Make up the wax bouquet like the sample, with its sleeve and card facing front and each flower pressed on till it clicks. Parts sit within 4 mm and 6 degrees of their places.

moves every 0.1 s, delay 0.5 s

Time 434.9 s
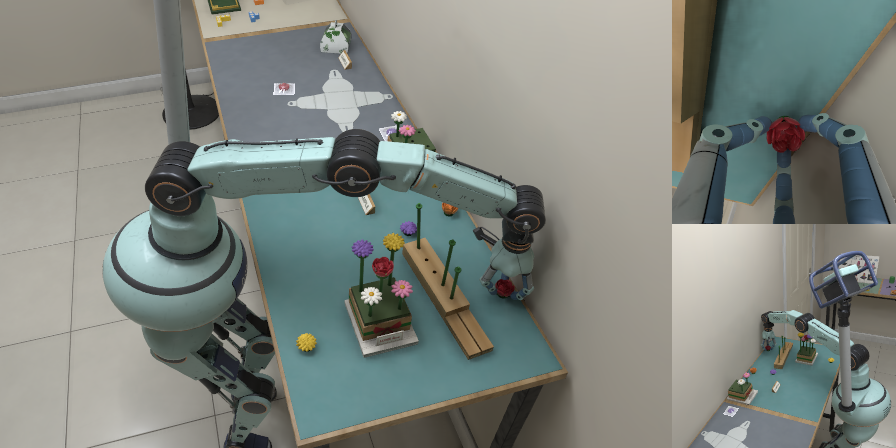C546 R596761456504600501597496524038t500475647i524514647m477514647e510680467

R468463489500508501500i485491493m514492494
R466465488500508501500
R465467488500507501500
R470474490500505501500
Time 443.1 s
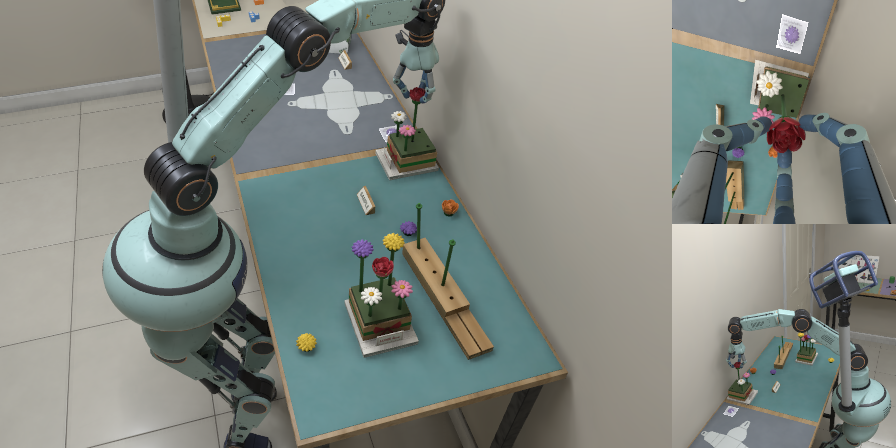C546 R553712575503600502600497498037t500475646i525514647m477514646e482645522

R499509501
R498517501
R499518501501500501500
R500515500
R500513499500500501500
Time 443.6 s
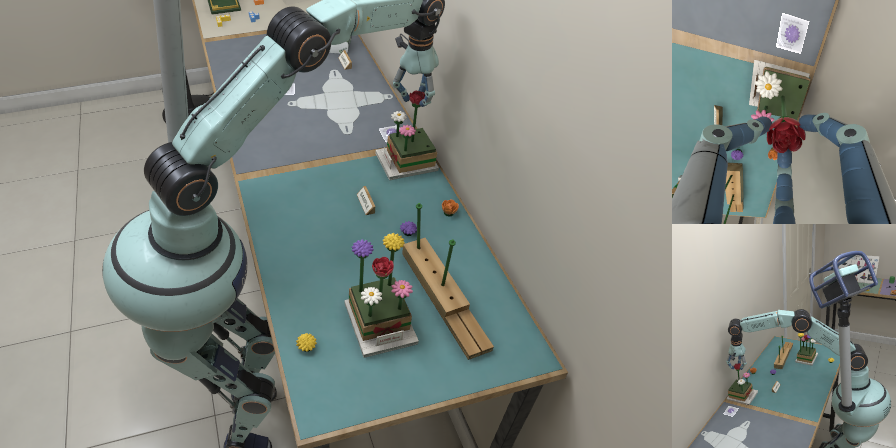C546 R553714575503600502600497498037t500475646i525514647m477514646e482645522

R500509500
R500505501
R499503500500500499500i485492494m513492495
hold
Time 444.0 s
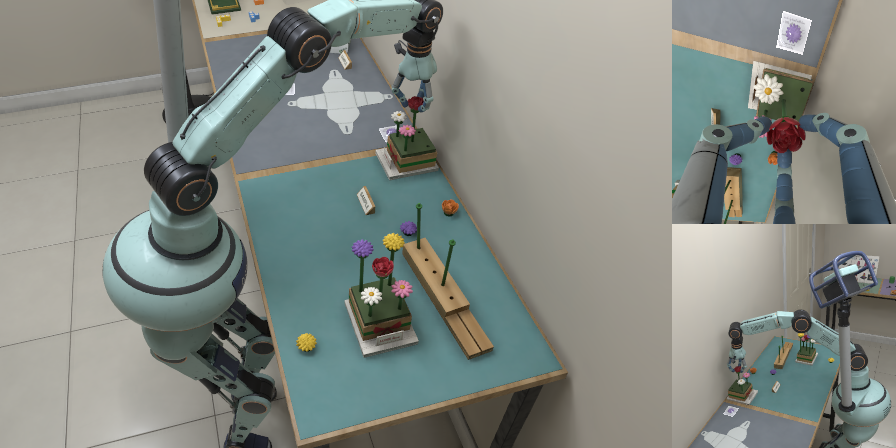C546 R552720575503600502600497498037t500475646i525514647m477514646e483646522

hold
R500503501499500500500i485491494
hold
hold
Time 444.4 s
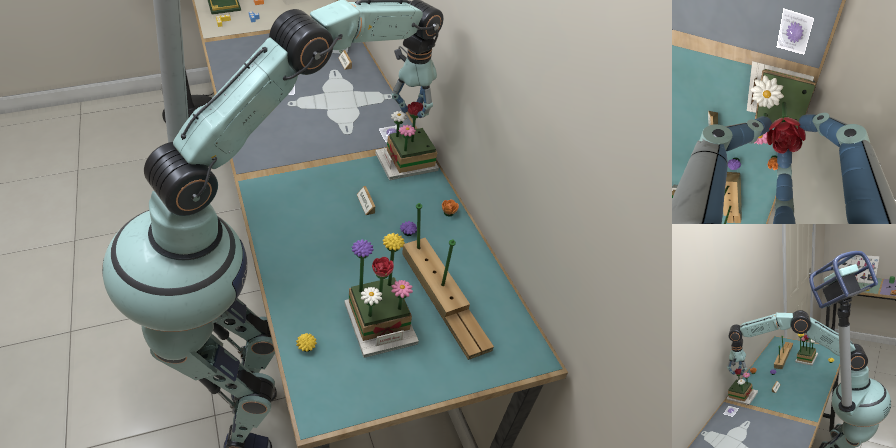C546 R552723575502600502600498498037t500475646i525514646m477514646e483647522

Rt500495500i504502500m496502500
hold
Rt500495499m497502499
R500501500t500496500i504502500m497502500
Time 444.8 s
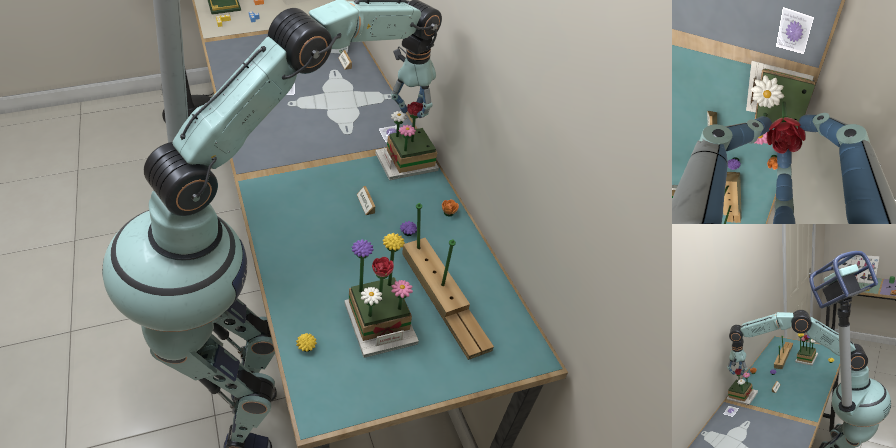C546 R552723575503600502600497498037t500475646i525514646m477514646e483646522

Rt500499500i501501500m499501500
Rt500501501m500500501
Rt500502500i498500500m501499501
Rt500502500
